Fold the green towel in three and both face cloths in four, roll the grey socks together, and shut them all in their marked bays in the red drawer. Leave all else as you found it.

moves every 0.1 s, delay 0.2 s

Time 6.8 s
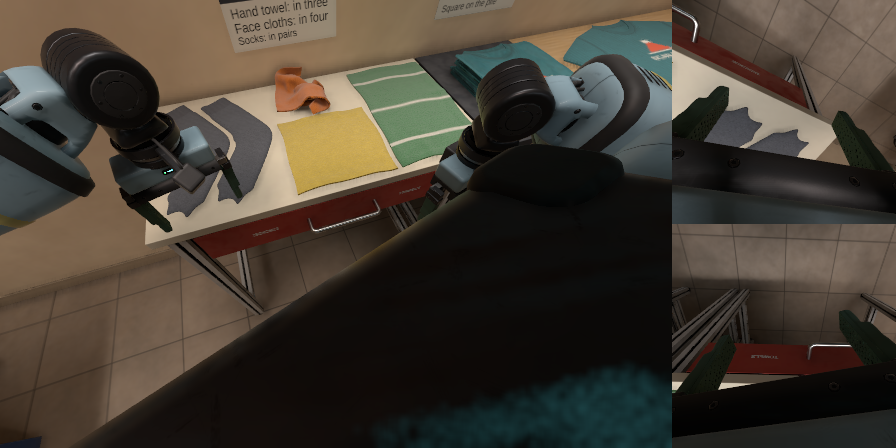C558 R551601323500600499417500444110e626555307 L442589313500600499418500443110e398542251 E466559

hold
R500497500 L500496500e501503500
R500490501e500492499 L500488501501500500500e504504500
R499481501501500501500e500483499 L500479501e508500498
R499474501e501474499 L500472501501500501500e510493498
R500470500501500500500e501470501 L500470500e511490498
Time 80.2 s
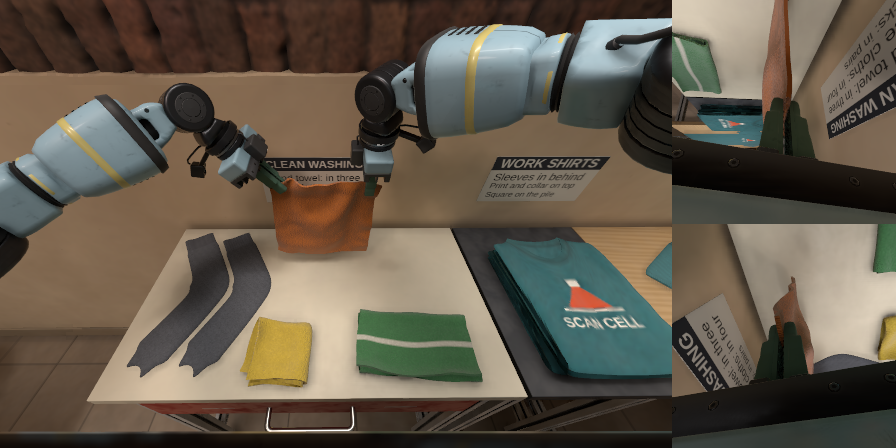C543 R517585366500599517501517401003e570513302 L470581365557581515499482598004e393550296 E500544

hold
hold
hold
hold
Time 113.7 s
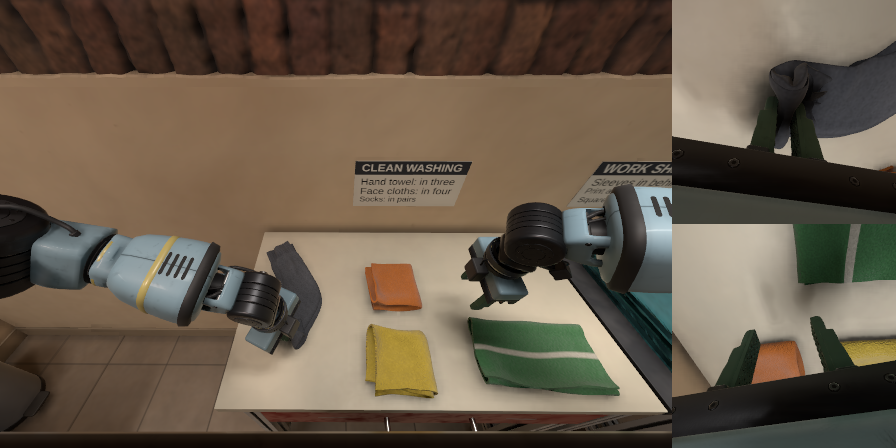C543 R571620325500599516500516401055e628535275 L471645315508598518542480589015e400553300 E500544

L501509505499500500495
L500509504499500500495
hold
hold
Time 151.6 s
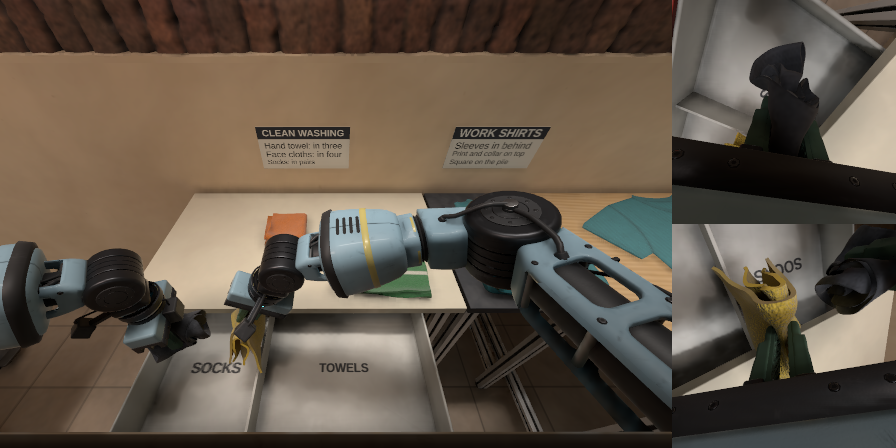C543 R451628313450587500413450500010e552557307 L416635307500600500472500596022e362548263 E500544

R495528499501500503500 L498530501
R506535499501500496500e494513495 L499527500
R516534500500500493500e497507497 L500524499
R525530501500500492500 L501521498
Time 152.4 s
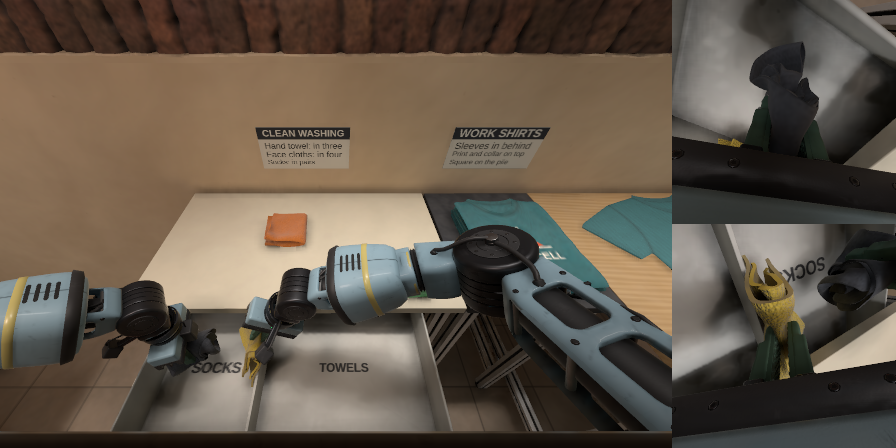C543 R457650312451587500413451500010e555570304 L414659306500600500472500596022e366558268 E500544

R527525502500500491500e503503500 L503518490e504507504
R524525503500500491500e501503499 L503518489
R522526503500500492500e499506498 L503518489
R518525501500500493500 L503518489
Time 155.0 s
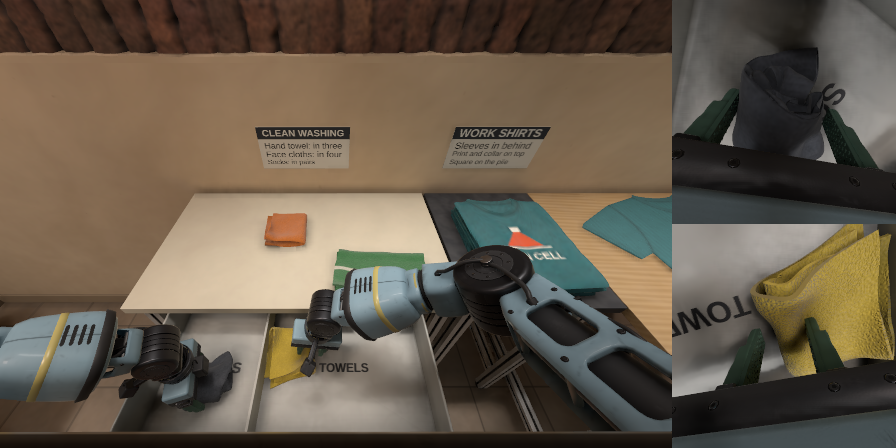C543 R482675314479598500402479500044e556575302 L417675295500600500472500596088e368565269 E500544

R507460497501497492503 L501455502500501500494
R517461498502490492500e508465509 L504455510502504500500e492478493
R529464497504483493500e517463508 L507457516503507500490
R537470497505477494500e525465506 L510462521505508501500
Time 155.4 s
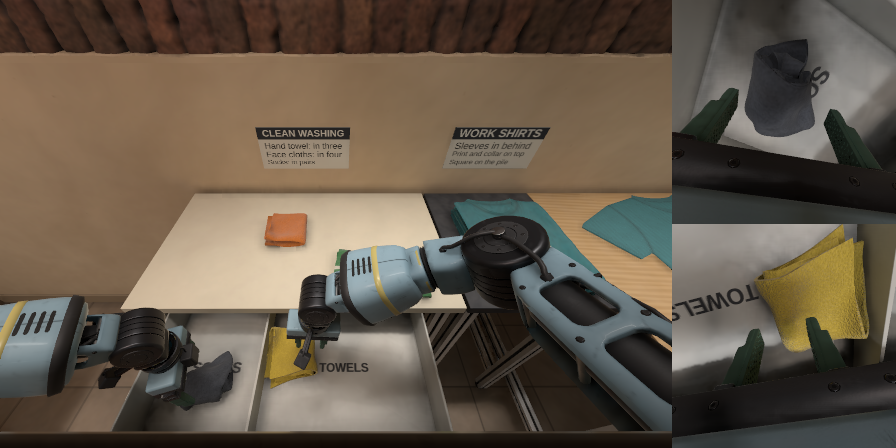C543 R484660314488599501401488498047e556565306 L418658296500600501472499596087e364558264 E500544

R540475497505474494505e528469503 L512467524505509501491
R541478497505474494500e529471501 L512470525506510501500
R542478498505474495500e530470498 L513471527506510501493
R543479501505473495500e533470495 L515475532506508501500
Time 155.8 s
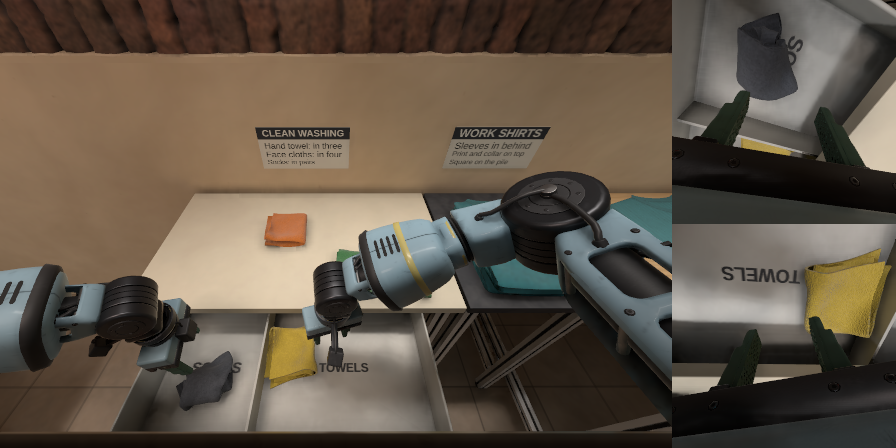C543 R500645312497600507407500462052e569547308 L422639306500600508486492599068e363549266 E500544

R545480505504473495503e535471492 L518478539506507501497
R547483509503474495500e542481488 L523486546505505501500
R548485514502475495500e549491484 L527492552504502500500
R546487518502478496500e550500481 L529497555503500500500
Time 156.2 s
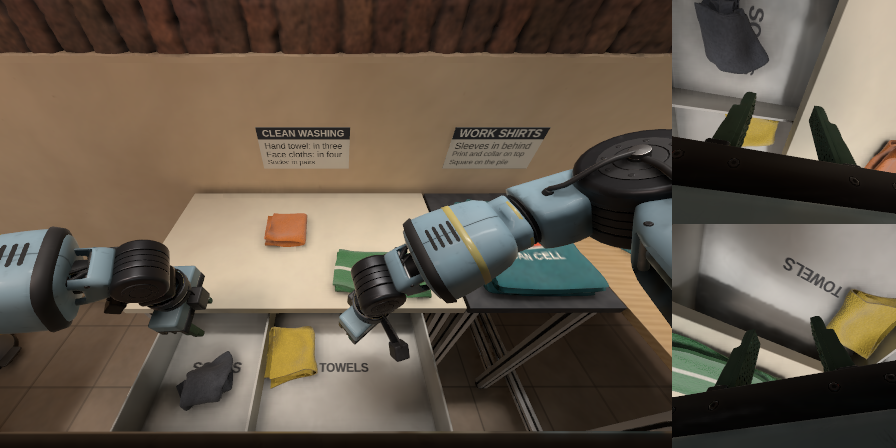C543 R519636313500599513430509429055e586536305 L429629321500599517498483598058e370546276 E500544

R544490519501480496500e544500480 L528502555503499500500
R543490519501480496500e541502478 L528503556504499500500
R543489520501480496500e537499477 L528502556504499500500
R543491519500480497500e533502477 L528503555503499500500
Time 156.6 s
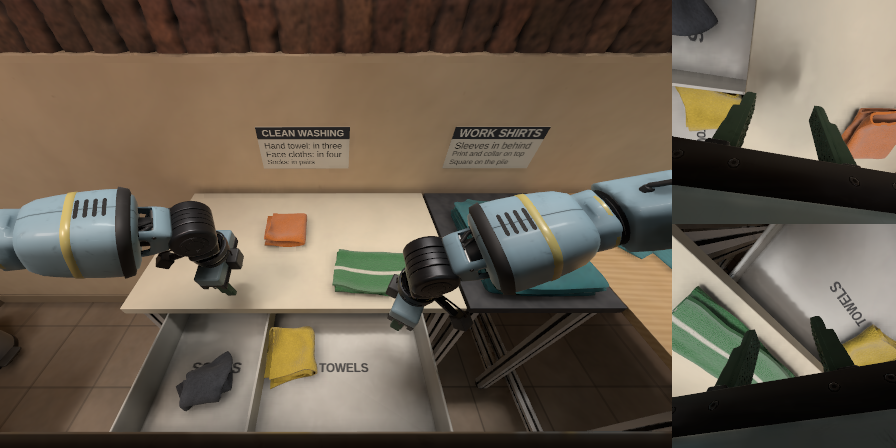C543 R537631320500599516454514412055e601535298 L440628342500598521498479598058e382546288 E500544

R542490520501481497500e531502476 L528502555503498500500
R541490519501481497500 L527503554504498500500
R538491518501482497500 L525502551504499500500
R525494512501488498500 L516502533
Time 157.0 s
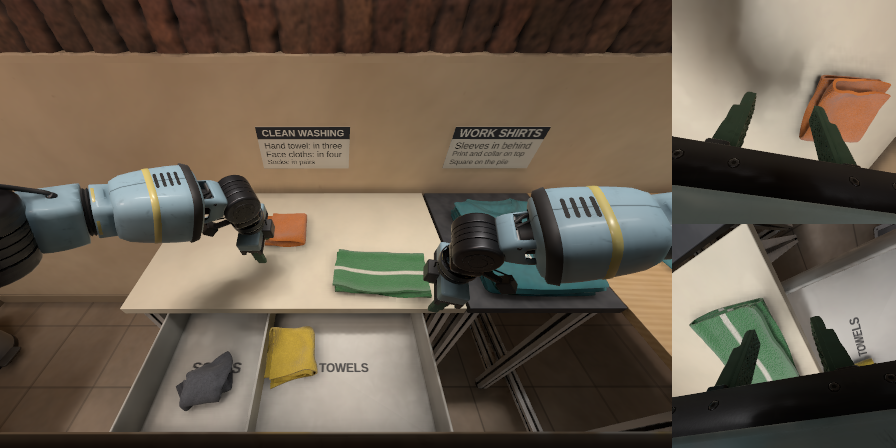C543 R555627328500599517482516403055e616536288 L452629366499597525496475597058e401550301 E500544

R510498504 L506501513
R501499500500499499500
hold
L499501501
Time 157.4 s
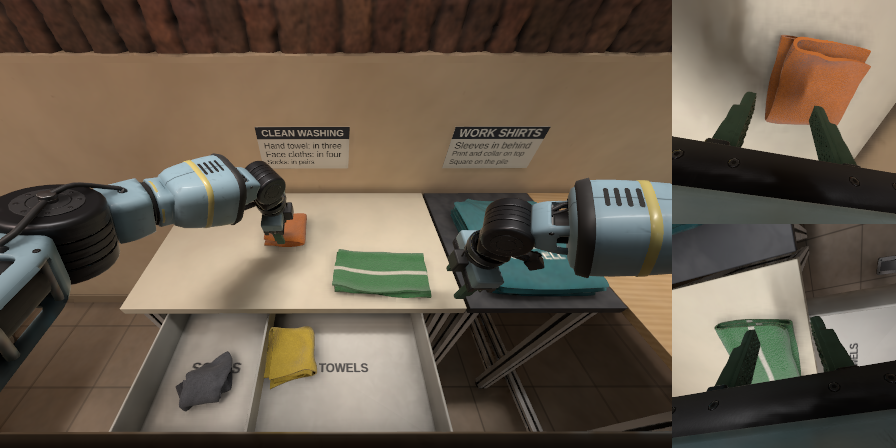C543 R566624333499598518500518402055e622535282 L459630380499596527495473596058e416554305 E500544

L499510506501499500500
L499520512
L499525510
L499522505
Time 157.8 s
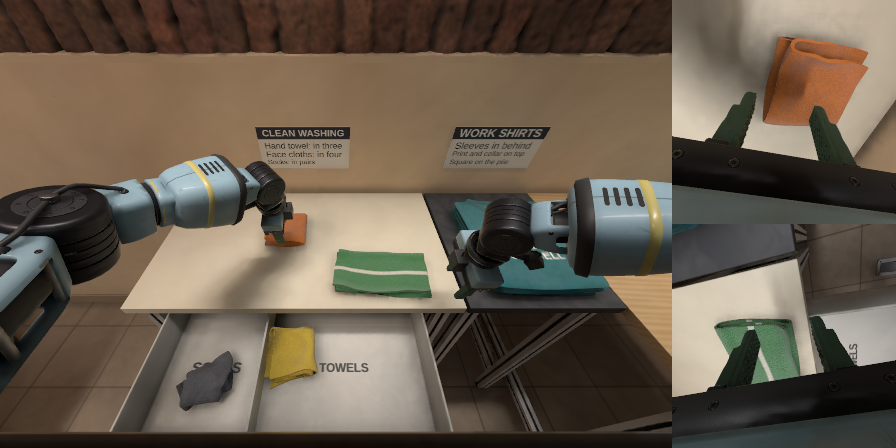C543 R566624333500598518500518402055e622535283 L458633382499596529495471596058e419557306 E500544

L499520501
L500520501500500501484
L500514503
L500507505500500500477
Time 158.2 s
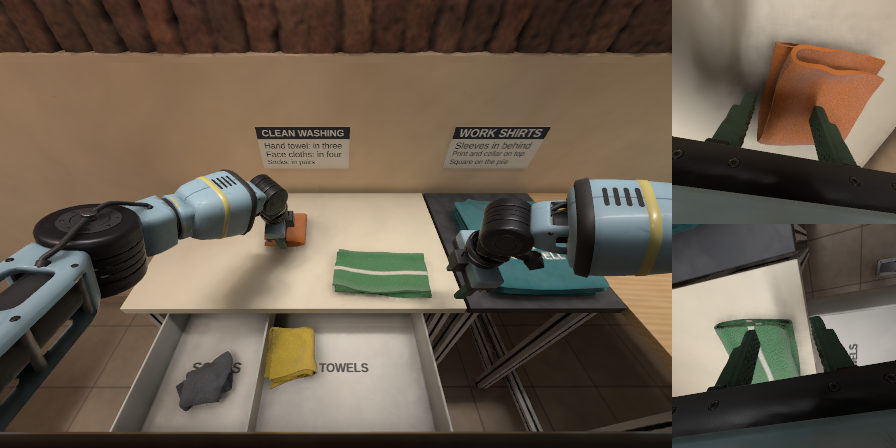C543 R566624333500598518500518402055e622535282 L458641384499596528495472596058e423562305 E500544

L499505508
L500504508500500500490
L500505507500500500490
L500506506500500500490
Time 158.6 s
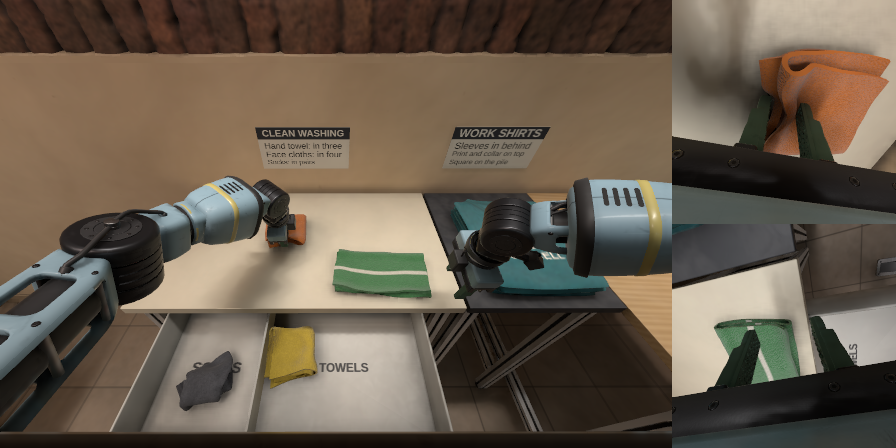C543 R566624333500598518500518402055e622535283 L458645387498596529495471596022e429565306 E500544

L499507507500500500490
L498509507499500500492
L499509505499500500492
L498510501499500501493
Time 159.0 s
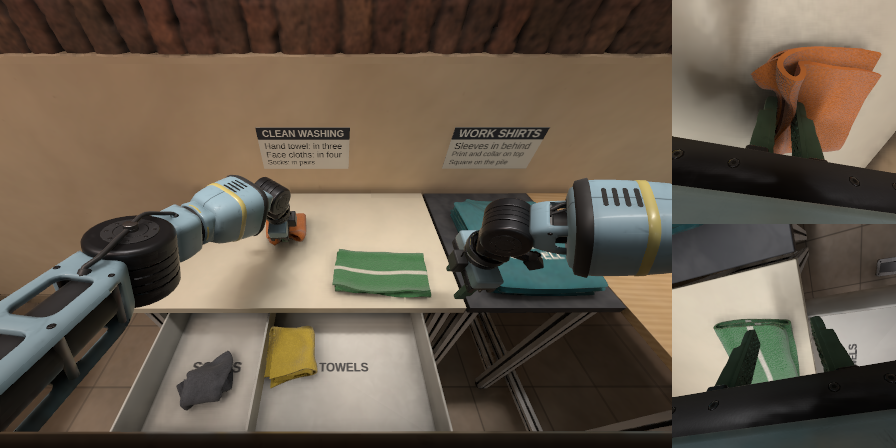C543 R566624333500598518500518402055e622535283 L458644390499596530495470595015e435567306 E500544

L497510500499500501493
L497511499499500500494
hold
hold
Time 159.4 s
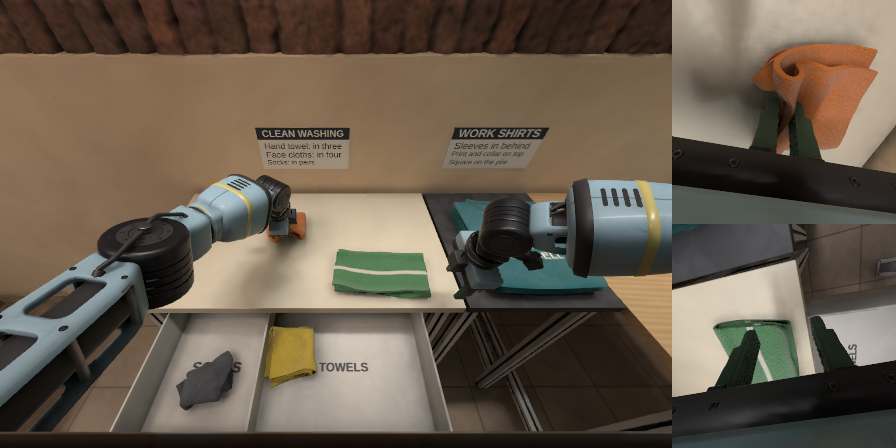C543 R566624333500598518500518402055e622535283 L458644391499596530494470595012e437567306 E500544

L497496501502500501500
L497481503505500500500e469480504
L500468502507501499500e465472503
L504458497508501499500e466468501
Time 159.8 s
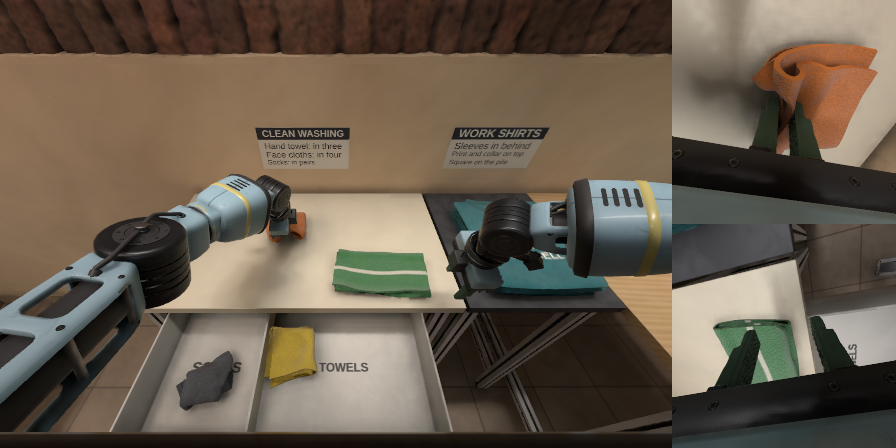C543 R566624333500598517500517402055e622535283 L458642391498595532494468595012e430563306 E500544

L511459486507502500500
L518465476505503501500
L522471468503503501500
L520476461501502501500
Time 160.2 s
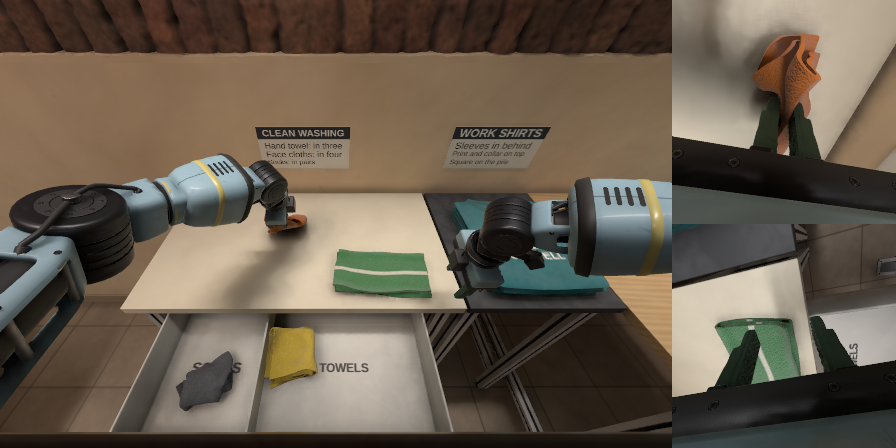C543 R566624333500598518500518402055e622535283 L461626388500591542496458591012e417550306 E500544

R500501500 L514484452500502501500e480480494
L508492443e477484492
L503499438e476490491
L500503436499500501500e478494492
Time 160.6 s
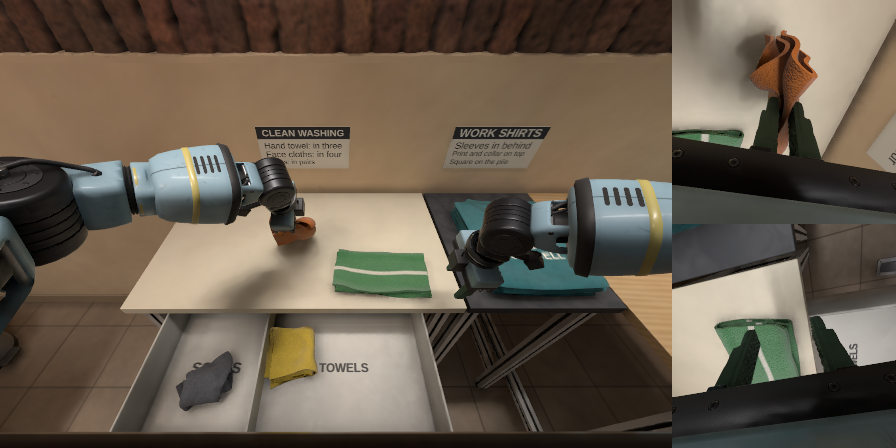C543 R566624333500598518500518402055e622535283 L469616370500590544499456590012e408542303 E500544

L499503437498500501500e482497492
L500502437e485499493
L500504437499501500500e489501495
L499510436498501501500e494506498
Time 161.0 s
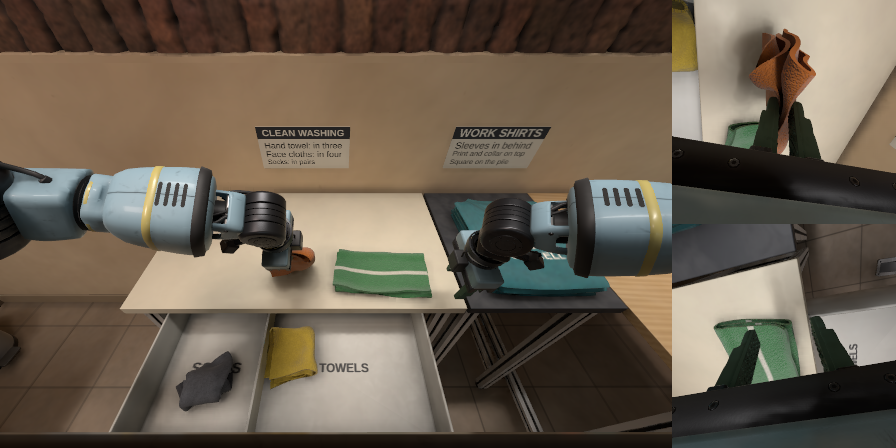C543 R566624333500598518500518402055e622535282 L470616343500591543499457591012e400540300 E500544

L499516440497500501500e499512500
L499527445496500500500e504521501
L500538448495500500500e507530503
L500541452495500500500e510535502
